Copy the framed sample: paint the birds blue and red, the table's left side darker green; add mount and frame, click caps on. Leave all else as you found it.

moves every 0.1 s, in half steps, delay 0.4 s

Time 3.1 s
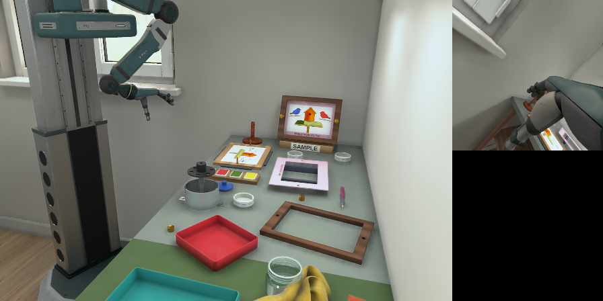C520 R430588623540588527577452542096t515488623i524605624m506606625e441491625

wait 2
Ri501500500
Ri502500500m501500500
Rm502500500
Rm502500500
hold
Ri501500500
hold
Rt500501500i501499500m500499500
R503498500t500511501i500485501m500488500
R504498501t500512501i500485501
Rt500515501i500487500m500488500
Rt500513500i500489500m500488500
Rt500513500i500488500m500488500
Rt500512500i500488500m500488500
Rt500512500i500488500m500488500
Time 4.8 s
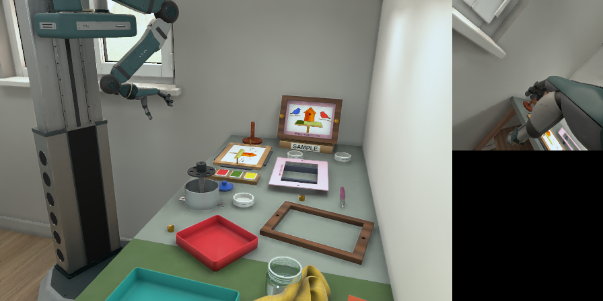C520 R430588623540588526577452541081t515498624i524592625m506596625e442491625

Rt500510500i500488500m500488500
Rt500509500i500489500m500488500
Rt500509500i500495500m500493500
Rt500503500i500497500m500495500
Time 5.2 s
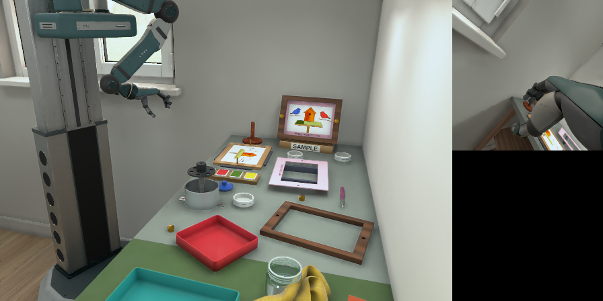C520 R430588623540588526577452542052t515513624i524578625m506582625e442491625

Rt500504500m500496500
Rt500501500i500498500m500498500
R516502505499502502500t500503500i500499500m500498500
R545508514499504502500t500506499i499497499m500497499
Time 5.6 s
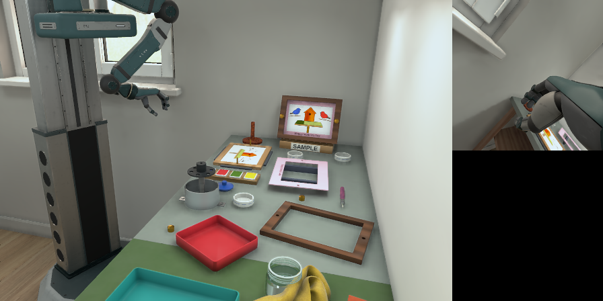C520 R430588623540588526577452542029t515524625i524567625m506569625e442491625

R575510524499506502500t500502500i500501500m500499500
R594508529496506502500i500501500
R607502528495508504500
R613494526495508506500
R617484519494510511500
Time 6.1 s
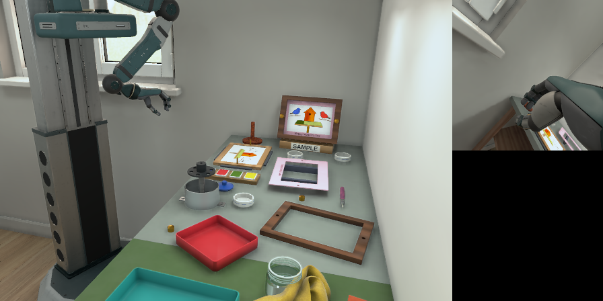C520 R434589624540588526578453541023t515528624i524565625m506566625e443488624

R614474512492510514500
R607466501489510517500
R597458491488510519500
R585450481489510522500
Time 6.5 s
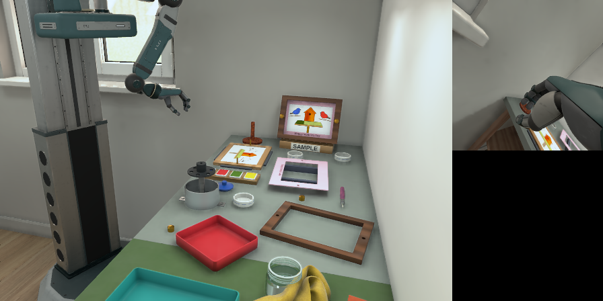C520 R455590630539590521581456538022t515528625i524566625m506565625e447475621

R575444474490510523500
R559442469490510523500
R547440465490510523500
R535440464490508523500
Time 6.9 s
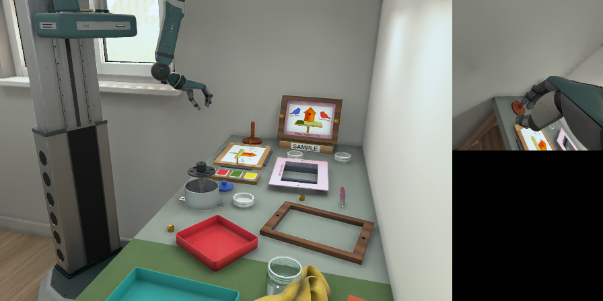C520 R475585631531594514587466535023t515528625i524566625m506565625e449455615

R527442465491508521500
R520446467494506518500
R513454473495506516500
R507468480497504510500
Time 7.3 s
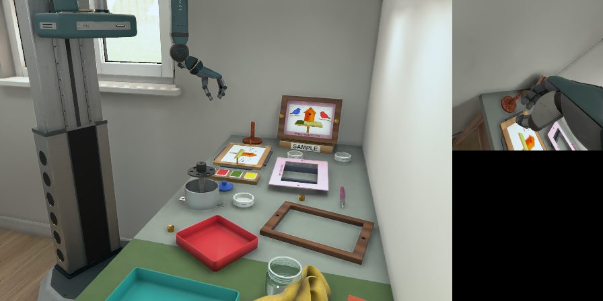C520 R489572625514599505594485530023t515528625i524566625m506565625e447437607

R503484490
R500496497499500502500
hold
hold
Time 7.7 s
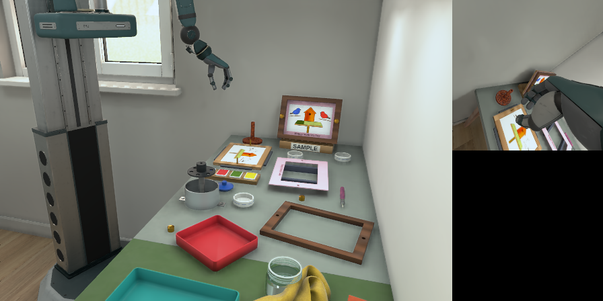C520 R493561618501600500597499526023t515528625i524566625m506565625e442424602

B503500498
B512500492
B525500483
R504502495 B538499474
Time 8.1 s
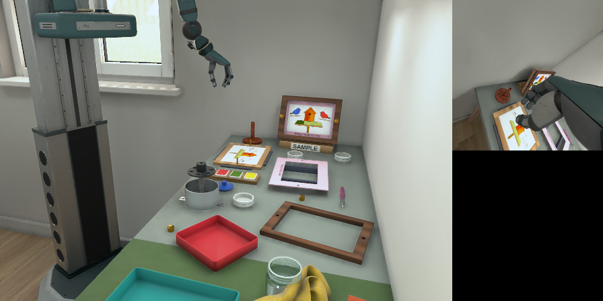C520 R493559617499600499597502525023t515528625i524566625m506565625e441422601

R506504492 B549498466
B557498461
B564498459
B567497456
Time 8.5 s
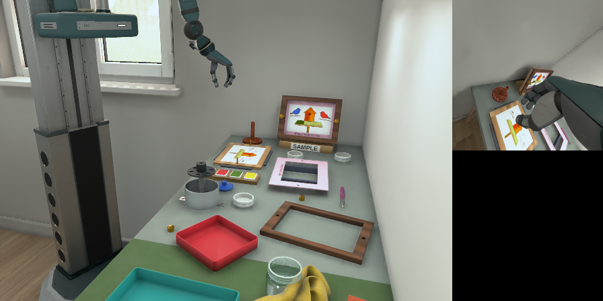C520 R497559612499600499597501523023t515528625i524566625m506565625e445422596

B567497454
B563497458
B557498463
B549498468
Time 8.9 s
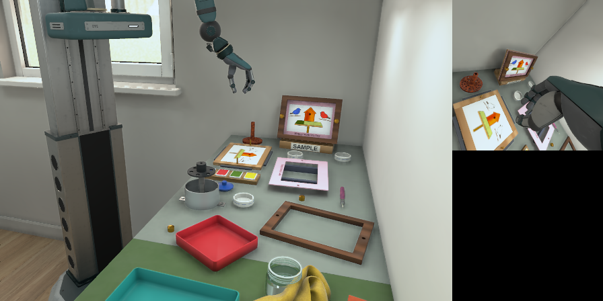C520 R515559581499600499599501512023t515528625i524566625m506565625e461422571

B538499475
B526499483
R497498503 B513500492
hold
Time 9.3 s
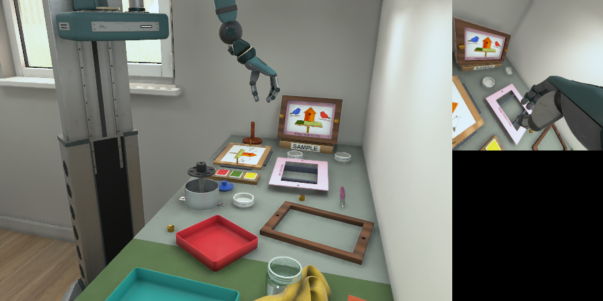C520 R532560544498600499600502500023t515528625i524566625m506565625e477422541

hold
hold
hold
B500500500
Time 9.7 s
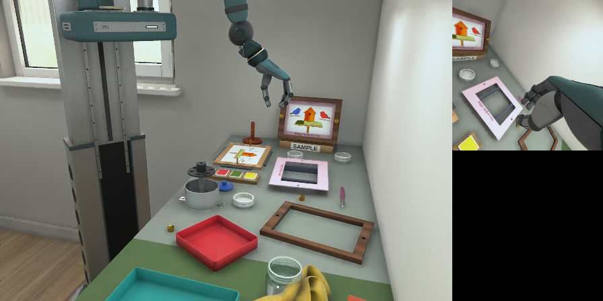C520 R538560526498600500600502494023t515528625i524566625m506565625e483422527

R500504500
R499512502e500514500
R499526502e500526500
R500538500e500538500
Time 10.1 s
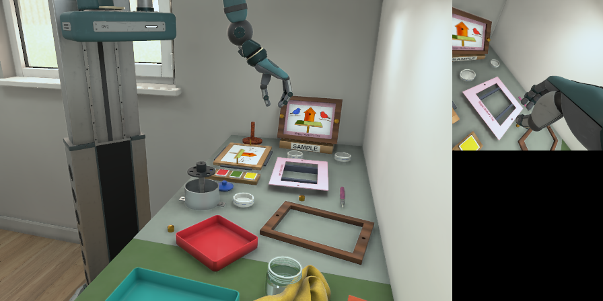C520 R538559527498600499600501495023t515528625i524566625m506565625e483422527

R500546500e502546501
R500552500e504552499
R500548500e503548499
R498544499e500544500
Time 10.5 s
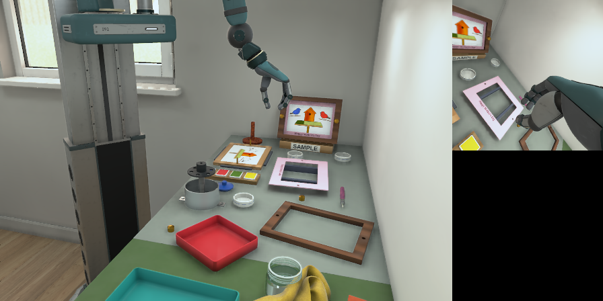C520 R537562527498600499600501495023t515528625i524566625m506565625e483425527

R498546499e500546500
R498546499e500546500
R500546500e500546500
R500544500e500544500
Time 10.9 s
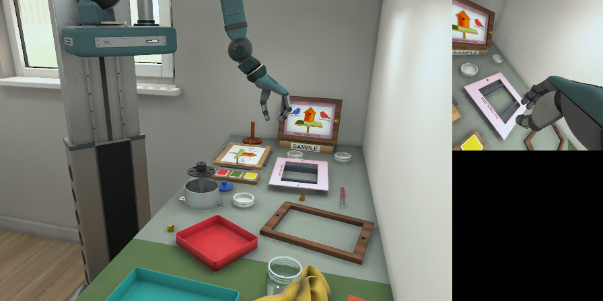C520 R538572527499600499600501495023t515528625i524566625m506565625e484435527

R500542500e500542500
R500542500e500542500
R500542500e500544500
R500542500e500542500
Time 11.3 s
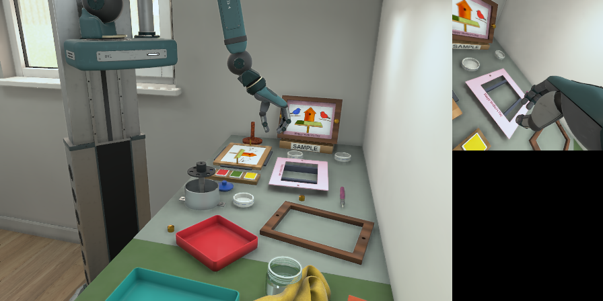C520 R537582527499600499600501495023t515528625i524566625m506565625e484444527

R498540499e500540500
R498540499e500540500
R500540500e498540499
R500542500e500544500
